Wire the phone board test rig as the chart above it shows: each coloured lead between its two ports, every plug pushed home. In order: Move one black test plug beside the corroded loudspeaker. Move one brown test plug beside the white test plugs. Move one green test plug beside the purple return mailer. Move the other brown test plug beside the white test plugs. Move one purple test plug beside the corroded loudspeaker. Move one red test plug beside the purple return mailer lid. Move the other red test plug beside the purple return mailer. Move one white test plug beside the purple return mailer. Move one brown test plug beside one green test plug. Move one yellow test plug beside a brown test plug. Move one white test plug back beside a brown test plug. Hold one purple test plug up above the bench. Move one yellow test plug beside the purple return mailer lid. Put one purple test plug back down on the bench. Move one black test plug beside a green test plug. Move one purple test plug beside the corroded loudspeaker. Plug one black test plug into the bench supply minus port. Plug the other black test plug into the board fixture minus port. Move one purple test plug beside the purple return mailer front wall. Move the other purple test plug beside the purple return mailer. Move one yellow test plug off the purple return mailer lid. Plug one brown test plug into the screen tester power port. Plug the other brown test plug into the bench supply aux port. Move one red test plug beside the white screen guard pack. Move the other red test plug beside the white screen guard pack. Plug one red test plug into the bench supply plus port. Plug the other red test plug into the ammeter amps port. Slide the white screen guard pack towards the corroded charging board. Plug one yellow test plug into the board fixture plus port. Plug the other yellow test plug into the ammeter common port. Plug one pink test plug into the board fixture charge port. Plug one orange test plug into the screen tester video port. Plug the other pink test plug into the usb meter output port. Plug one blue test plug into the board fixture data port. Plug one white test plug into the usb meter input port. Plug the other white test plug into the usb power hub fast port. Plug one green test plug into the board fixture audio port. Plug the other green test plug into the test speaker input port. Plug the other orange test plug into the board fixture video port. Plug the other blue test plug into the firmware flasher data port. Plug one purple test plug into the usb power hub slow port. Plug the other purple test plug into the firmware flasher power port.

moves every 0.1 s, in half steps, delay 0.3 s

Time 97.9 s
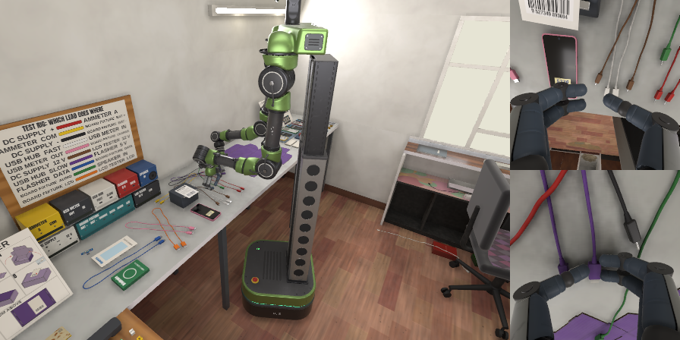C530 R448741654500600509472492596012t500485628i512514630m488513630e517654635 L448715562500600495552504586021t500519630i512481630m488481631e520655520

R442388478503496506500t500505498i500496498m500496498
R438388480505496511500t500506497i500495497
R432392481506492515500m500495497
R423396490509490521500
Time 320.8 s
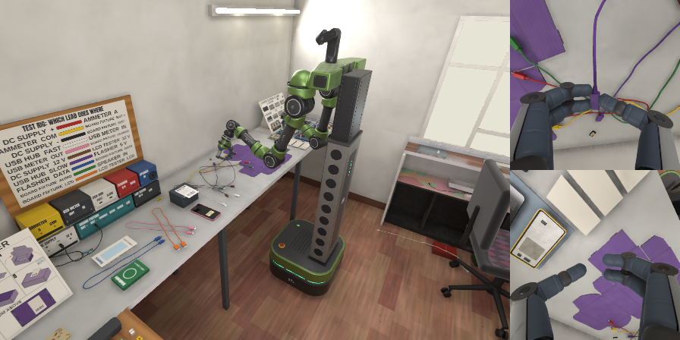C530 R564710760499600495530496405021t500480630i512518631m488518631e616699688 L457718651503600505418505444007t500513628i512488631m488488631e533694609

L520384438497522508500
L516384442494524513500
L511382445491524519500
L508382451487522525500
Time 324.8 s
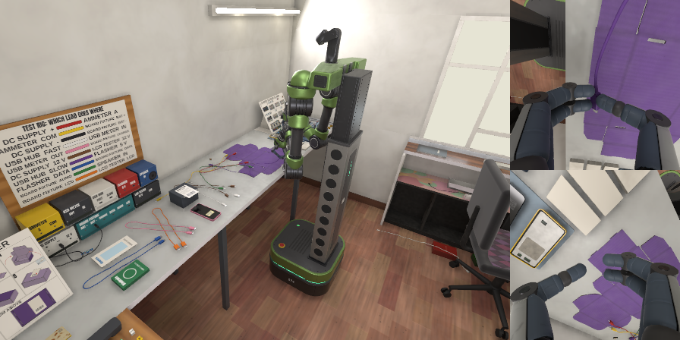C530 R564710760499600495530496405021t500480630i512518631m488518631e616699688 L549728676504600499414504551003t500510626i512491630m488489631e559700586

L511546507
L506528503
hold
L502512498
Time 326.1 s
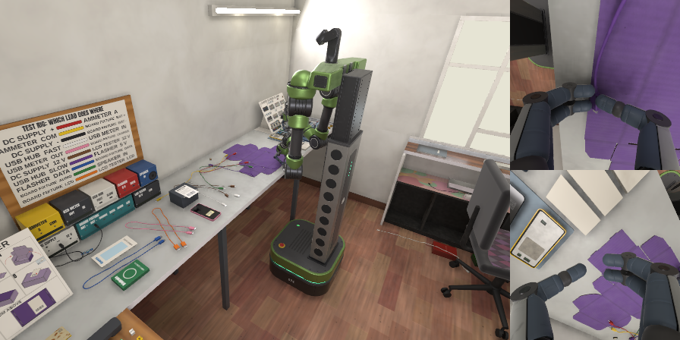C530 R564710759499600495530496405021t500480630i512518631m488518631e616699688 L554741680504600500415504553002t500509626i512491630m488489631e559700586

L563508530
L544518522
L525518513
L511514505
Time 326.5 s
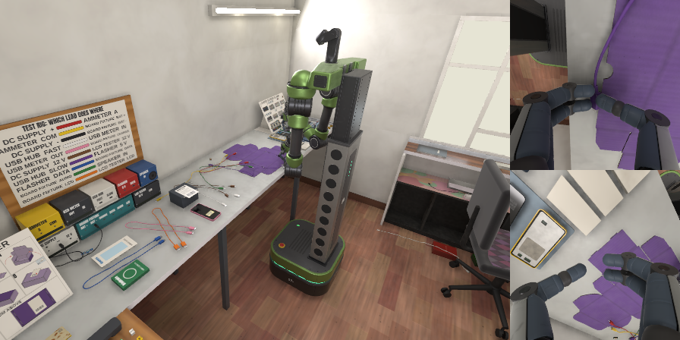C530 R564710760499600495530496405021t500480630i512518631m488518631e616699688 L563741685504600500416504555003t500510627i512491630m488489631e560700592

hold
hold
hold
hold
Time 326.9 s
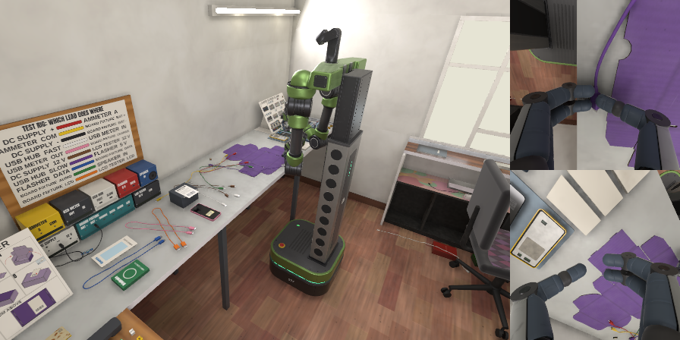C530 R564710760499600495530496405021t500480630i512518631m488518631e616699688 L568742688504600500417504556003t500510626i512491629m488489631e561699596

Lt500497499i500504498m500505497
Lt500499500i500501500m500502499
L502510498t500501500i500499500m500499500
Lt500502500i500498500m500498500
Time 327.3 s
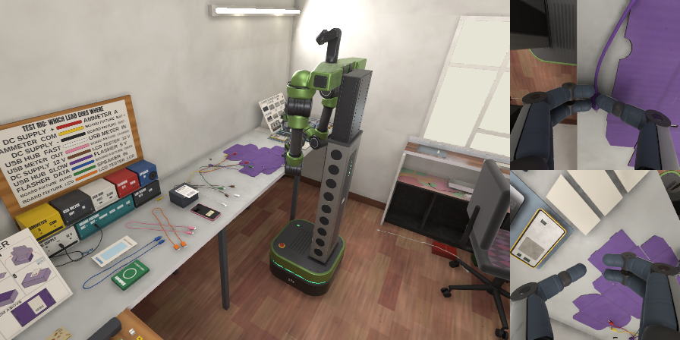C530 R564710759499600495530496405021t500480630i512518631m488518631e616699688 L568742688504600500417504556003t500510626i512491629m488489631e561700596

Lt500504501i500496500m500496500
L502508498t500505502i500495501m500495501
Lt500512504i500488502m500489501
Lt500514504i500487502m500492500
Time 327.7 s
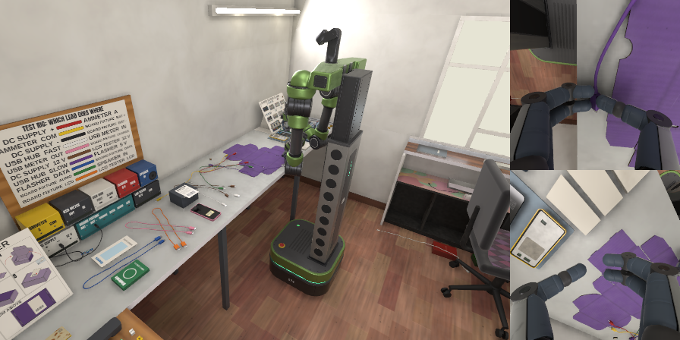C530 R564710760499600495530496405021t500480630i512518631m488518631e616699688 L568742688504600500417504556004t500510625i512490628m488488630e561700595

Lt500510503i500492502
Lt500508503i500498501
Lt500507503
L496500498t500507504
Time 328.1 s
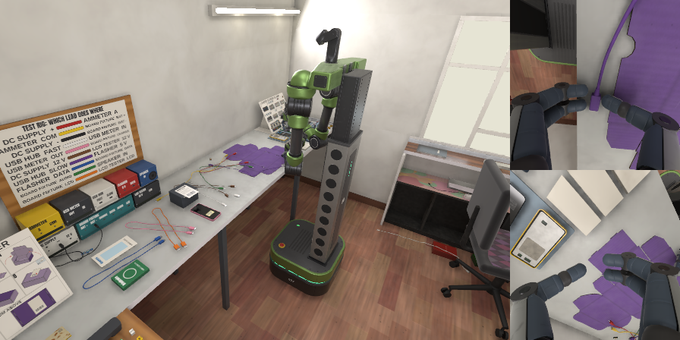C530 R564710760499600495530496405021t500480630i512518631m488518631e616699688 L569743688504600500417504556022t500519627i512481630m488480631e561700596

L496496498m500501500
L496482498t500508504
L494462499
L482436498500494500500
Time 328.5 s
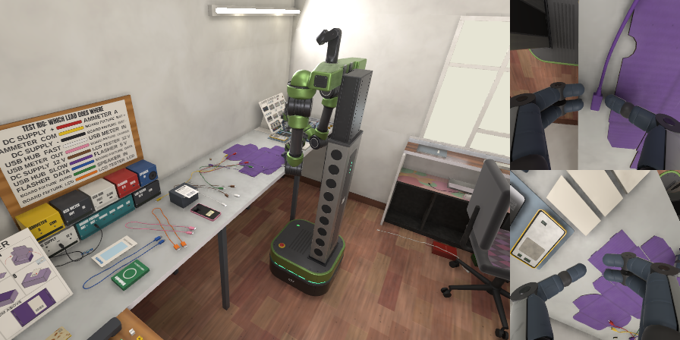C530 R565710760499600495530496405021t500480630i512518631m488518631e616699688 L569743688504600500417504556027t500522628i512478631m488478631e561700596

L462416495500486500500t500499500
L421424488500472500500t500495499
L381444483500458500500t500494498
L351470479498448500500
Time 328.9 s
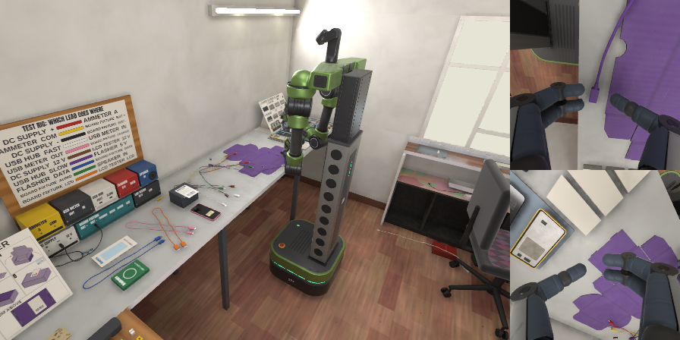C530 R564710760499600495530496405021t500480630i512518631m488518631e616699688 L567737688504600500416504554033t500529632i512478631m488479631e561700596

L337486479498444500500
L333494479500442502500
L331498478500442502500
L332500476500442502500
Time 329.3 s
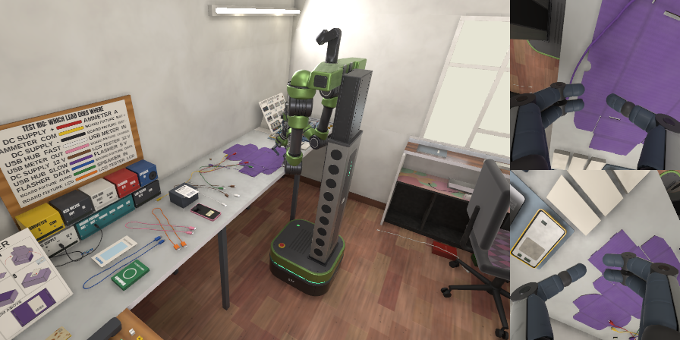C530 R564710760499600495530496405021t500480630i512518631m488518631e616699688 L549728686505600501406505534028t500523630i512478631m488479631e560699598

L332500476500442502500
L331500478500440502500
L329500478500440502500
L329500478500440502500
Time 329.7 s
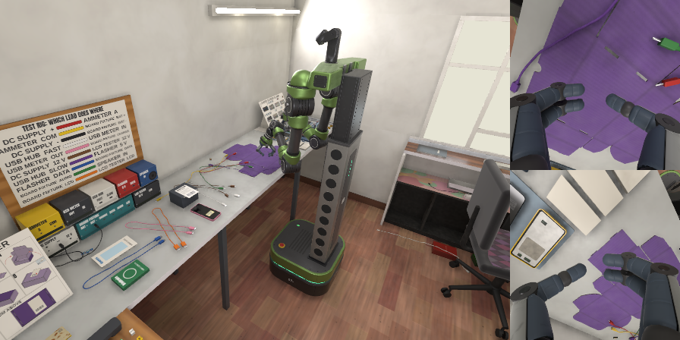C530 R564710760499600495530496405021t500480630i512518631m488518631e616699688 L521727683505600502400505502027t500523630i512478631m488479631e557699601

L329500478500442502500
L331498478499442504500
L331498478499440504500
L331498478500440502500
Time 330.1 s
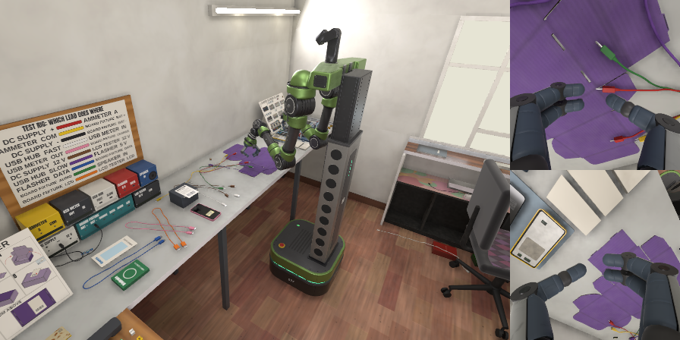C530 R564710760499600495530496405021t500480630i512518631m488518631e616699688 L494728680504600503405505470027t500523630i512478631m488479631e549697609

L329498478500440502500
L329498478500442502500
L331498478500442502500
L342500478500444502500
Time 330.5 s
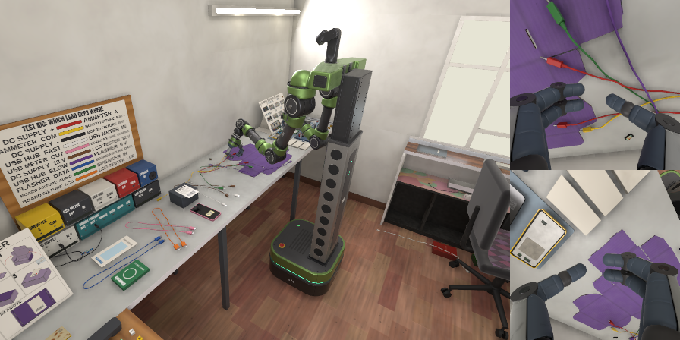C530 R564710760499600495530496405021t500480630i512518631m488518631e616699688 L467728677503600504420505440027t500523630i512478631m488479631e536692619

L355504479500448502500
L389512484500460502500
L427518489500474502500
L463516493500486502500
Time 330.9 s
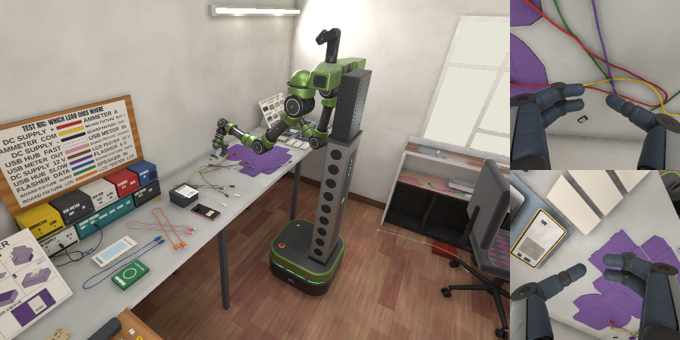C530 R564710760499600495530496405021t500480630i512518631m488518631e616699688 L440728674502600504443505418027t500523630i512478631m488479631e517680628

hold
hold
hold
hold
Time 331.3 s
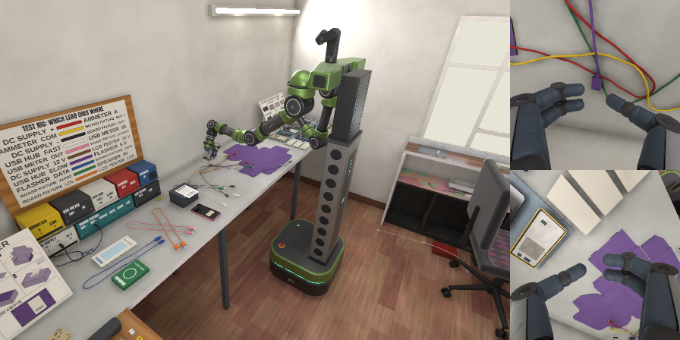C530 R564710760499600495530496405021t500480630i512518631m488518631e616699688 L427731672501600504456504410027t500523630i512478631m488479631e504668632

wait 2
L489508509502502502500
L476518515503502504500
L467530520505502507500
L470538516505502507500
L481542510505502505500
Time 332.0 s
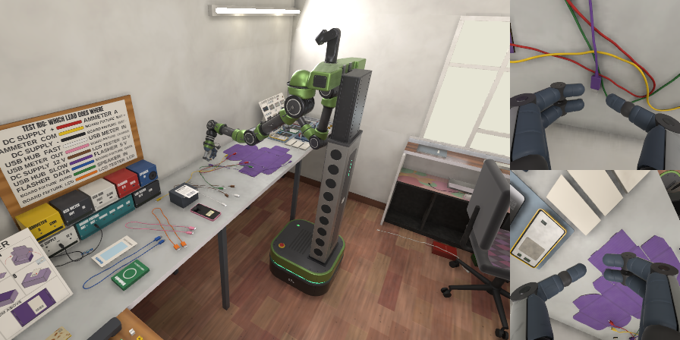C530 R564710760499600495530496405021t500480630i512518631m488518631e616699688 L427731672500600504456504410027t500523630i512478631m488479631e503667633

L492542503
L502536498502500500500
L509526495500500498500
L515514494496498498500
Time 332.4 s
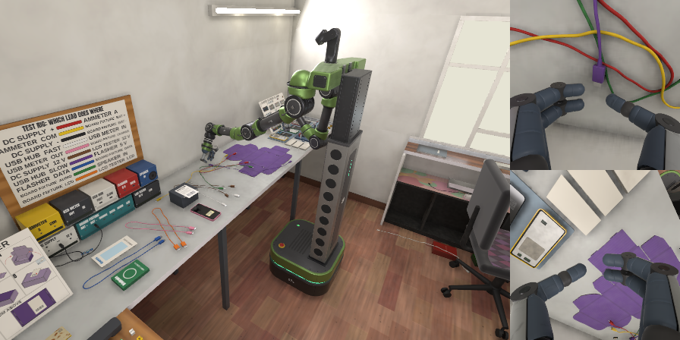C530 R564710760499600495530496405021t500480630i512518631m488518631e616699688 L422737675497600507455505411027t500523630i512478631m488479631e498660636

L515504492497498496500
L519504492497498496500
L519504490497498496500
L521504491
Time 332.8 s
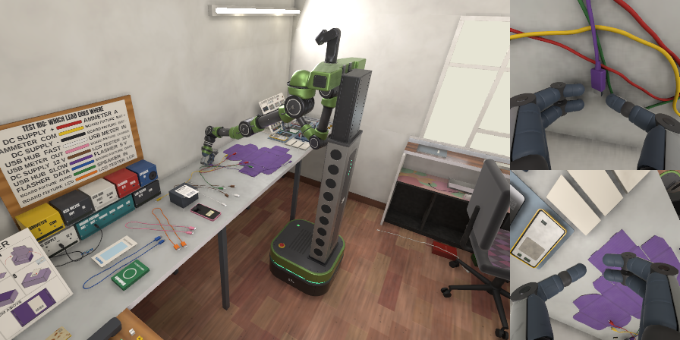C530 R564710760499600495530496405021t500480630i512518631m488518631e616699688 L422742675498600507455505411027t500523629i512478631m488479631e496655638

L524506489
L524508489498500498500t500501501
L524510489
L519512490
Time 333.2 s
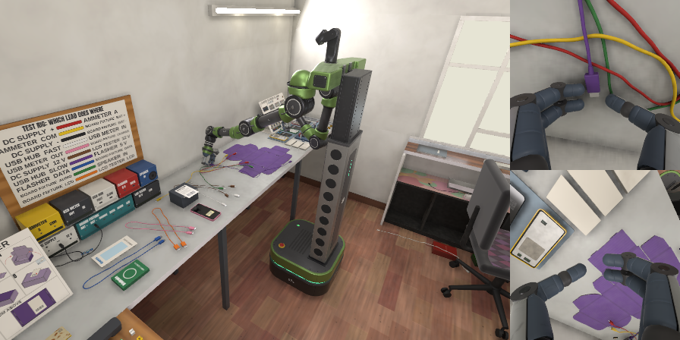C530 R564710760499600495530496405021t500480630i512518631m488518631e616699688 L424742674499600505456504410026t500522629i512478631m488479631e496656638

L515514492t500502502
L511514493
L509514493502500498500
Lt500503503
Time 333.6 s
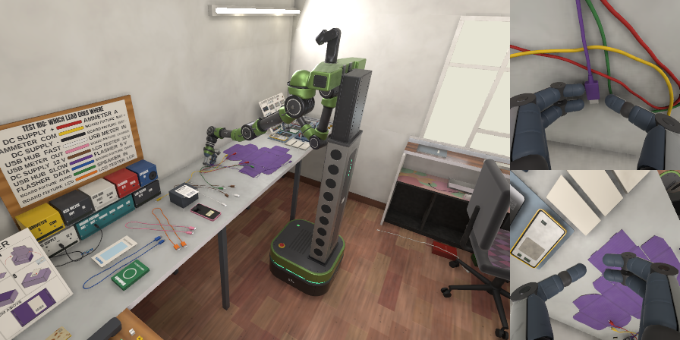C530 R564710760499600495530496405021t500480630i512518631m488518631e616699688 L426743673500600504456503410026t500521628i512478631m488479631e499661636

hold
R500498498 Lt500504504
hold
Lt500505505
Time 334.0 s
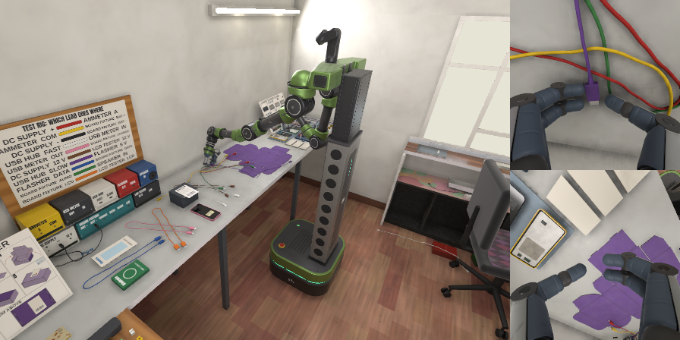C530 R564710760499600495530496405021t500480630i512518631m488518631e616699688 L426743673499600504456503410025t500521628i512478631m488479631e500662636

Lt500498502i500505500m500505500
L511514495t500497501
Lt500496501i500505500m500505500
Lt500502501i500505500m500505500
